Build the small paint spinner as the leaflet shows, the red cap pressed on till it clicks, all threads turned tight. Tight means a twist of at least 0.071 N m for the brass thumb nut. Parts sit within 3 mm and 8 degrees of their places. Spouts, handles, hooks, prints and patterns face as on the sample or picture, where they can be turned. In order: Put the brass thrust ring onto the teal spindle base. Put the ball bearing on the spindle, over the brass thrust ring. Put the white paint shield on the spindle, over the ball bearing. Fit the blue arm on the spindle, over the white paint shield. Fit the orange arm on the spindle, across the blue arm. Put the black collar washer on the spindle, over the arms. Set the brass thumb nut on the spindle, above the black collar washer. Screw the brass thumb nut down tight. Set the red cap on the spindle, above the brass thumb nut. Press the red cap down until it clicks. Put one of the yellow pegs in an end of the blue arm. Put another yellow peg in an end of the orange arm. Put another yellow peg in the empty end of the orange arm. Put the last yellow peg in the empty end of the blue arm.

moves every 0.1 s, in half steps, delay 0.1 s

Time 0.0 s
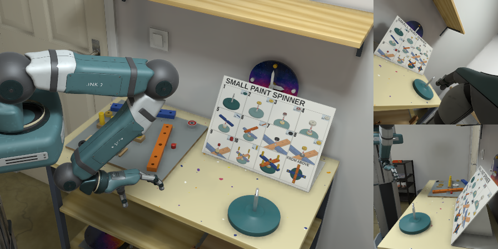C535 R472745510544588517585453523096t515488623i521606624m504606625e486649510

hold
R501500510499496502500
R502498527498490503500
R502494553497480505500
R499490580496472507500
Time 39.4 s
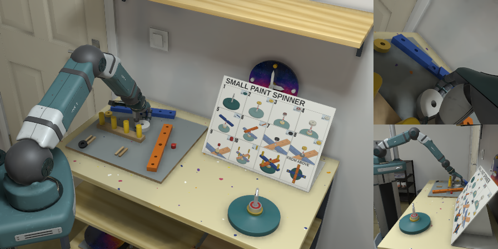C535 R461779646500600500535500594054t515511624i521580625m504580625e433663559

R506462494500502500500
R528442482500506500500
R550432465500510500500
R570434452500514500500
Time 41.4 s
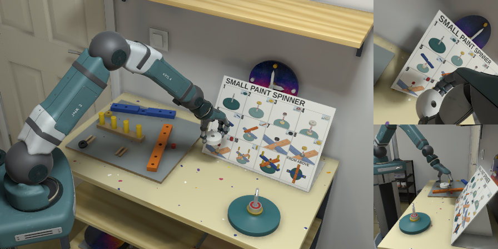C535 R531747581500600500581500558054t516511624i521580625m504580625e456636520

R566492400498520499500
R563494396500520500500
R559494395500522500500
R557498394500522500500t499514498m501495499
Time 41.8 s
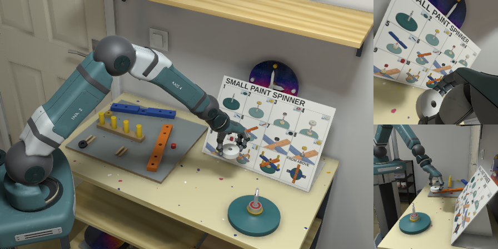C535 R544745560499600500589500545054t516511624i521580625m504580625e460635512

R556500393500520500500
R552504391498520499500
R547508395500520500500
R537514415500516500500
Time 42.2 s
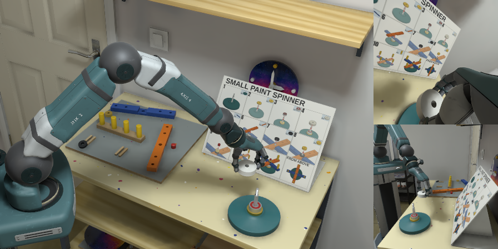C535 R555746539500600500595500531054t514511624i521580625m505580625e465637503

R526516441500510500500t502514499
R513510468
hold
R500500496500500500500
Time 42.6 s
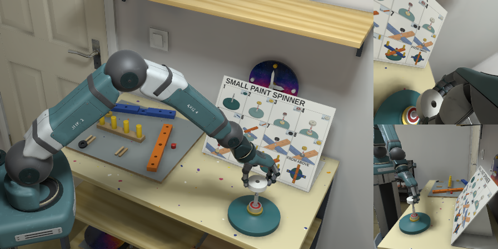C535 R559748528499600500597500525054t515511624i521580625m505580625e467638501

R499500497
hold
hold
R502502501
R503508499
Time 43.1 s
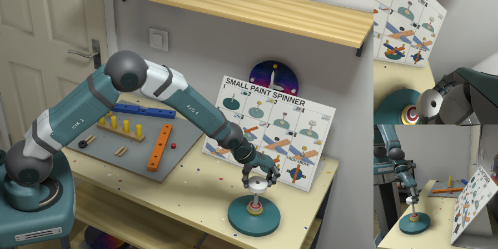C535 R559748528499600500597501525054t515511624i521580625m505580625e467638501

R503518499
R501528498
R500532500
R500534500
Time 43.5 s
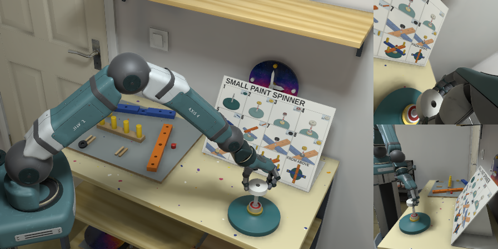C535 R560753528499600500597501525054t515511624i521580625m505580625e470641501

R500534500
R500538500
R500542500
R500544500
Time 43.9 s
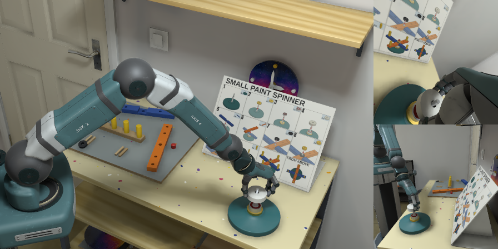C535 R560761528499600500597501525054t515511624i521580625m505580625e473646502

R500538500
R498528499
R500514500
hold
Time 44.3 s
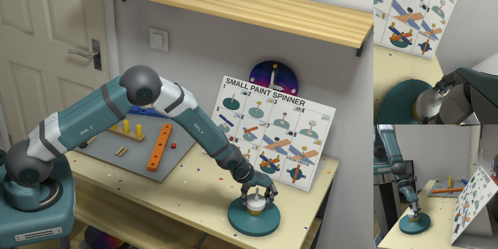C535 R560768528499600500597501525054t515511624i521580625m505580625e476650503

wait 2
R498500499t501507500i499496500m500497500
Rt499500500i500499500m500499500
Rt500498500i500502500m500502500
Rt500496500i500504500m500504500
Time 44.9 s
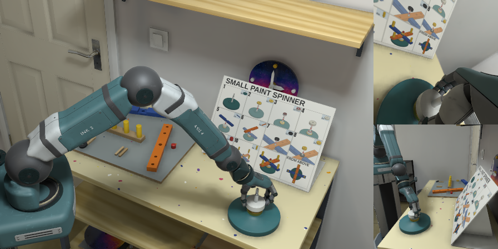C535 R560768528500600500597500525057t515510624i521581625m504581626e475650503

Rt500495500i500506500m500507500
Rt500497500i500505500
Rm500503500
hold
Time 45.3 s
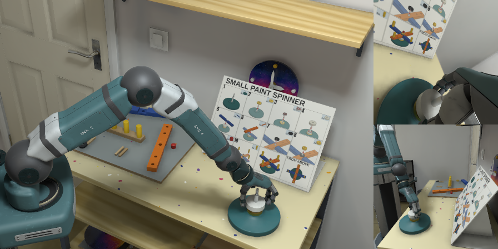C535 R559768528499600500597501525066t515506624i521587625m504587626e475650503

R500488500
R500466500
R500442500
R500422500
R493420512500498500500
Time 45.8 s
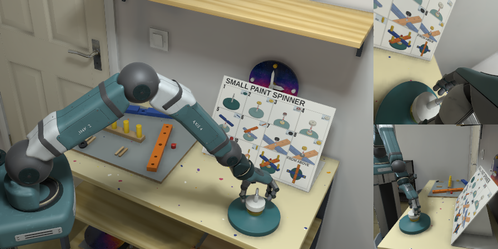C535 R560760528500600500597500525067t515506624i521587625m504587626e471643501

R478430531500494500500
R462452556500488500500
R449472581500484500500
R441488593500482500500
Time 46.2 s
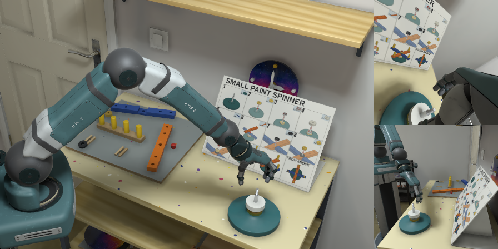C535 R554747536500600500595500530067t515506624i521587625m504587626e464636504

R437496595500480500500
R437498595500480500500
R436500597501480503500
R437500600501480503500
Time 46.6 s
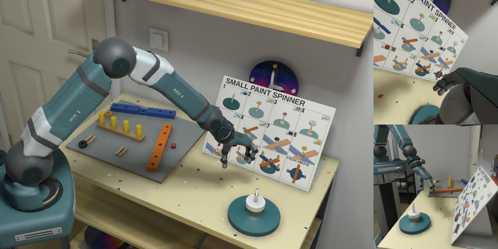C535 R541746555500600500590500544067t515506624i521587625m504587626e458633512

R437502600500480500500
R436502597500480500500
R436504597500480500500
R436504597500480500500
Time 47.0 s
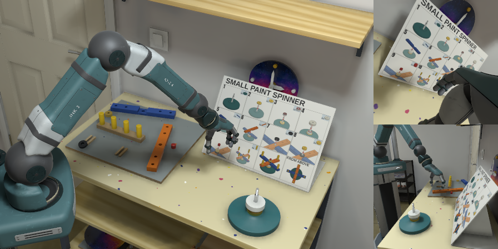C535 R529746575499600500582501557067t515506624i521587625m504587626e454634520

R436506597502480501500
R435506599502480501500
R435508599500480500500
R436508597500480500500
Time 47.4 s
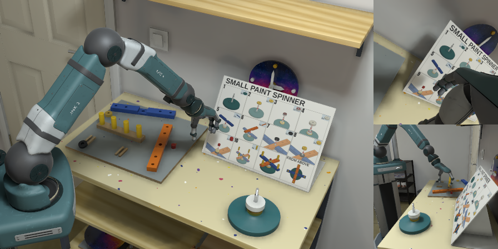C535 R516748595499600500573501568067t515506624i521587625m504587626e450636528

R436510594502482501500
R436510594503482499500
R435512596503482499500
R436512597500482500500
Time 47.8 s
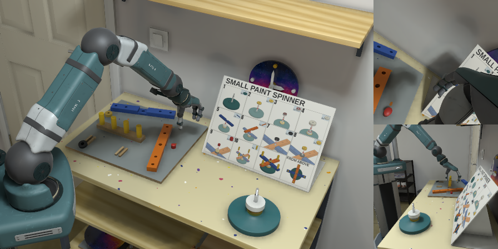C535 R503750615499600501563500578067t515506624i521587625m504587626e446641537

R436514597500482500500
R436516594502484501500
R437516593502484501500
R437518593502484501500
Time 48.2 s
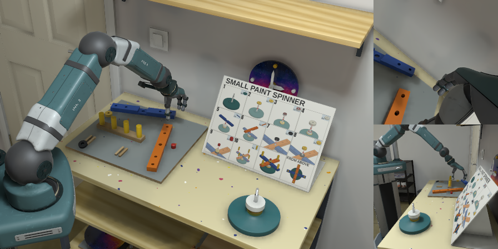C535 R490753634498600500553501585067t515506624i521587625m504587626e442650547

R437522593502484501500
R437526593502486501500
R440528592503486499500
R442534589503486499500
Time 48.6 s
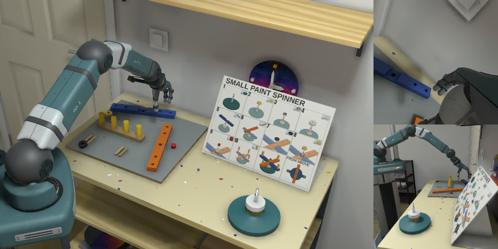C535 R478758654498600500543501590067t515506624i521587625m504587626e437663557

R442542584502488501500
R452548569502490501500
R469548545
R486536522
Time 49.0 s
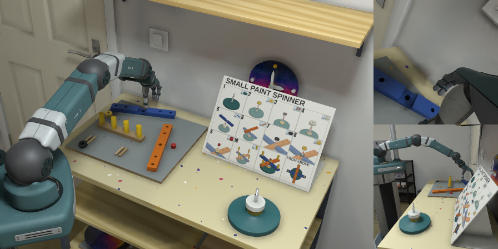C535 R467767670498600500536501593067t515506624i521587625m504587626e433682564

R496518507
R499504502501498498500
hold
R500498500500500500500
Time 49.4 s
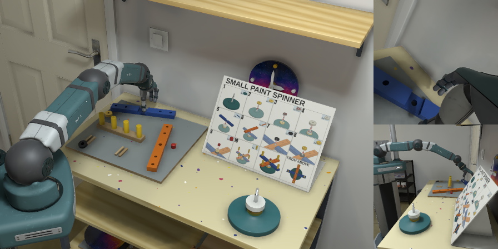C535 R466770671499600500535500594067t515506624i521587625m504587626e433686565

hold
hold
R500516500t500506500i500494500m500490500
R500532500
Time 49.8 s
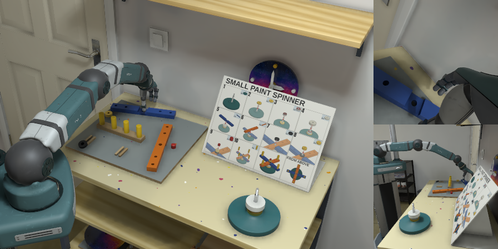C535 R466770671498600501535500594066t515506624i521587625m504587626e433687565

R500540500i500494500m500495500
R500536500t500505500i500495500m500497500
R498524499t500504500i500496500
Rt500504500
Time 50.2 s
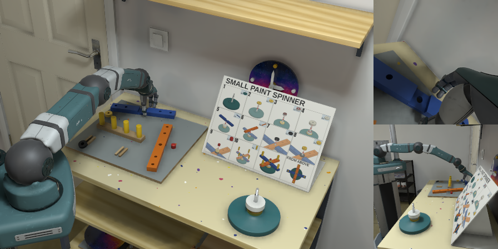C535 R466778671498600500535500594051t515513624i521579625m504579626e433693565

R500500500i500498500m500498500
Rt500507499i500495499m500497499
Rt500503500i500498500m500498500
Rt500503500i500496500m500495500
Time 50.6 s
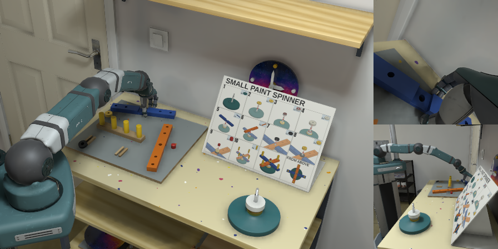C535 R466778671498600500535500594041t515519624i521575625m504575625e433693565

Rt500503500i500497500
Rt500504500i500496500m500495500
Rt500504500i500496500m500495500
Rt500499501m500499500
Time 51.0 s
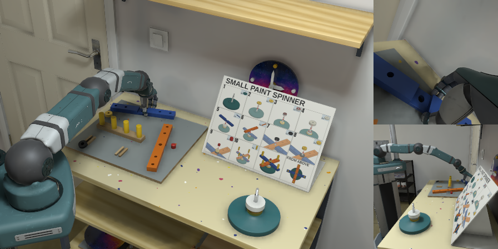C535 R466778671498600500535500594035t515521624i521571625m504571626e433693565

Rt500498500i500496500
Ri500496500
hold
Rt500509499i500497499m500497499
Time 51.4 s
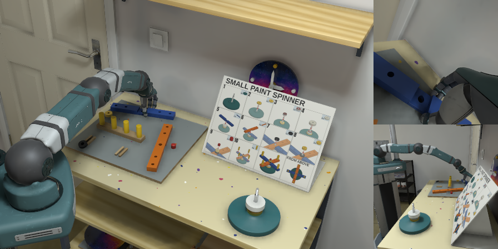C535 R466778671498600500535500594036t515518624i521567625m504571626e433693565

Rt501523495i499490497m500493498
Rt503534490i499483494m500489496
Rt503533489i499480493m500488496
Rt503533489i499479493m500487496
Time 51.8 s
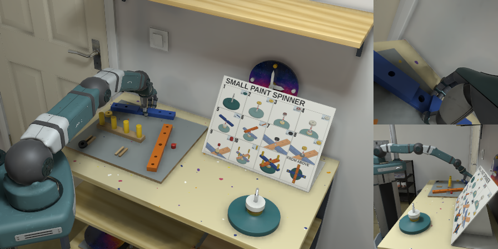C535 R466778671498600501535500594030t515523624i521567625m504569625e433693565

hold
hold
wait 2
R501498498
R501490498
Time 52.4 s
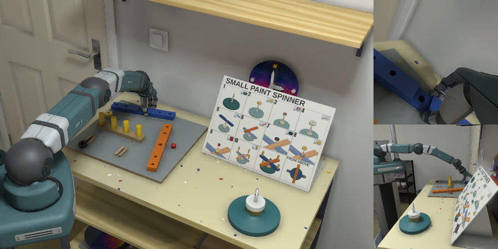C535 R466778671498600500535500594030t515523624i520567625m504569625e433693565

R500480500
R500470500
R500464500
R500464500
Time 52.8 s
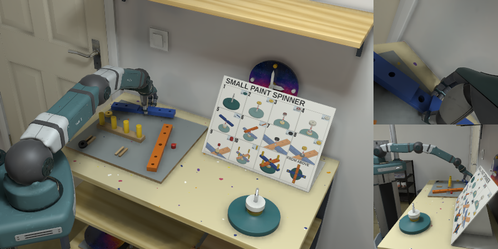C535 R466774671498600501535500594030t515523624i520567625m504569625e433688565

R498472499
R498482499
hold
R500498500
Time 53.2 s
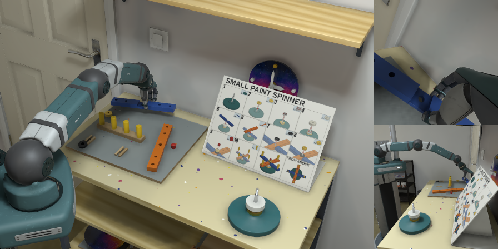C535 R466770671498600500535500594030t515523624i520567625m504569625e433685565

hold
hold
hold
hold
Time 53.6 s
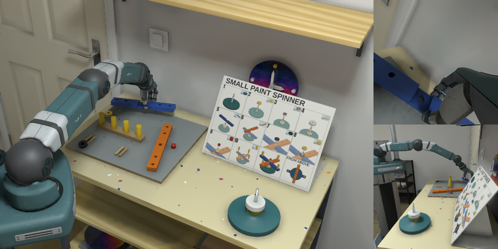C535 R466770671498600500535500594030t515523624i520567625m504569625e433685565

hold
R497496501
hold
hold
R498498499
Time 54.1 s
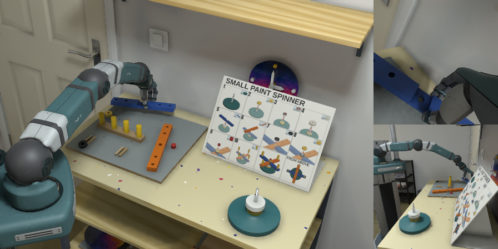C535 R466770671498600500535500594030t515523624i520567625m504569625e433685565

hold
R500490496
R503476492
R514462478500504500500t502533488
R528454456501508503500
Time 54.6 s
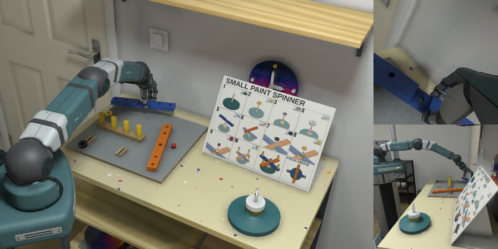C535 R466767670498600501535500594030t515523624i520567625m504569625e434680564

R541450436502510501500
R550454418500512500500
R556460408499514502500
R560466405499516502500
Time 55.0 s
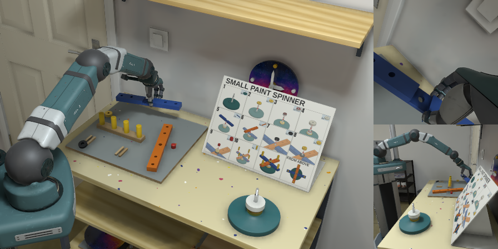C535 R475758656498600502543499590030t515523624i520567625m504569625e437660556

R561472404501518503500
R562476402501518503500
R564478403499518502500
R564480403500518500500
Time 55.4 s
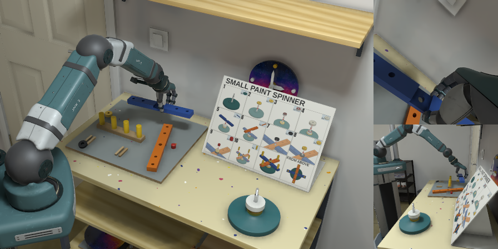C535 R488752636497600503554499584030t515523624i520567625m504569625e442647545

R564482403500518500500
R562482402499520502500
R565484401501522503500
R565486401502522501500
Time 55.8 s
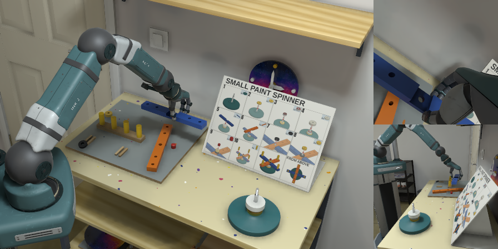C535 R501749616497600503565499576030t515523624i520567625m504569625e445639535

R565488401500520500500
R563488400500520500500t501532488i501479492
R563488400500522500500
R565490401502524501500
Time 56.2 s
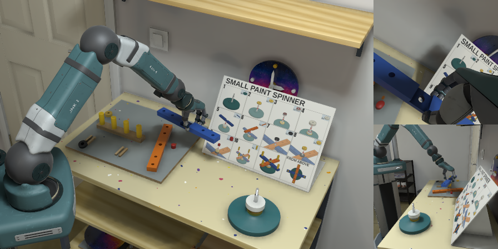C535 R514747596498600505576498565030t514523624i521567625m504569625e449634525

R565492401501524503500
R565492401500522500500
R563492400500522500500
R561494399500524500500
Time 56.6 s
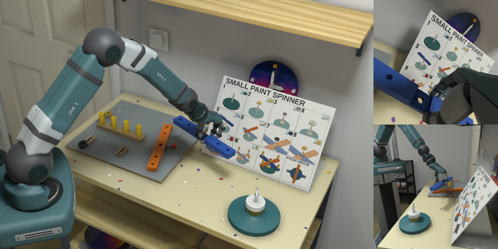C535 R527745576498600506586499551030t513522624i522566625m504569625e453632517

R564494399500524500500
R564496399500524500500t504533489i498481493
R563496400500524500500
R563498400501522498500
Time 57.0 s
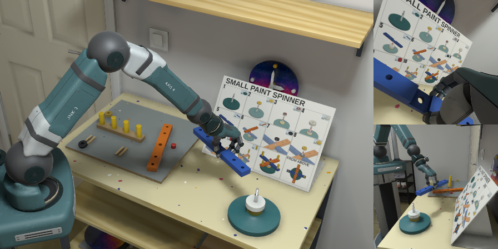C535 R539744556499600507593499536030t513522624i521566625m504569625e458632509

R563500400501522498500
R563502400500522500500
R561504404502522501500
R554508411502520501500
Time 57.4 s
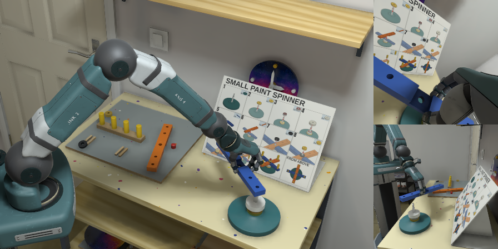C535 R552745535500600508598499520030t514522624i521566625m504569625e463634501

R542510430501514498500
R528512452501510498500
R517512473
R509506486500502500500
